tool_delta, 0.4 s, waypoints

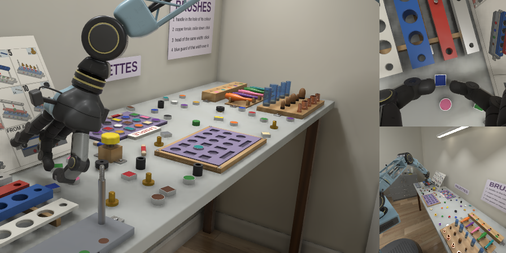R -244 342 778, -34 93 -15, -65 -11 75, 23, tips 0 -25 158, 30 122 159, 0 22 160, -30 122 159. Camera 375, 2 29 96, 100 -6 0

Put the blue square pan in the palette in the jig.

R490497527501501498501t500500499i500504496m500500500r500504496
